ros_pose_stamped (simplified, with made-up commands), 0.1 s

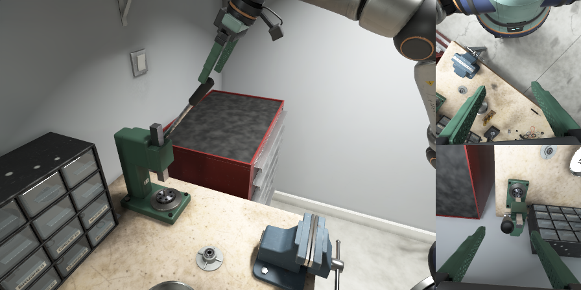R 445 -597 465, 33 -34 -88, 71 71 0, 80. L 281 -44 540, 0 0 -100, 0 100 0, 80. Camera 661 -29 643, -32 -78 -53, -93 38 0
right_pose: {position: {x: 0.4446, y: -0.5974, z: 0.4646}, orientation: {x: 0.372, y: 0.895, z: -0.094, w: 0.225}}
right_gripper: {position: 0.0800}
left_pose: {position: {x: 0.2813, y: -0.0436, z: 0.5400}, orientation: {x: -0.001, y: 1.000, z: -0.002, w: 0.001}}
left_gripper: {position: 0.0800}

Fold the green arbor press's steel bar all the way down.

right_pose: {position: {x: 0.4452, y: -0.5982, z: 0.4626}, orientation: {x: 0.371, y: 0.896, z: -0.093, w: 0.225}}
right_gripper: {position: 0.0690}
left_pose: {position: {x: 0.2812, y: -0.0435, z: 0.5401}, orientation: {x: -0.001, y: 1.000, z: -0.002, w: 0.001}}
